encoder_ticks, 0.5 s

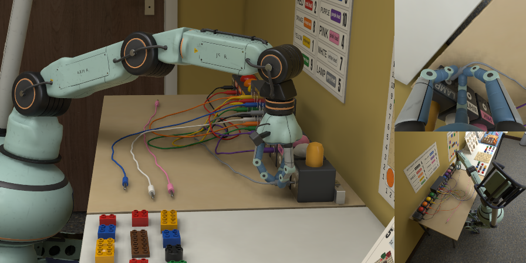R joints 62 55 31 13 86 -149, 352 -597 782, 3 -2 -100, 6 100 -1, 8, tips 0 -14 146, 9 10 145, -4 8 143. Torso joints 26. Base. Camera -371 -1710 1292, 41 86 -29, 90 -43 1
2759,2669,2403,2200,3028,353,8,0,-14,146,9,10,145,-4,8,143,26,0,0,2048

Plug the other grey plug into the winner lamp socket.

2781,2575,2611,2317,2830,270,26,0,15,127,-21,-13,116,20,-13,118,26,0,0,2048
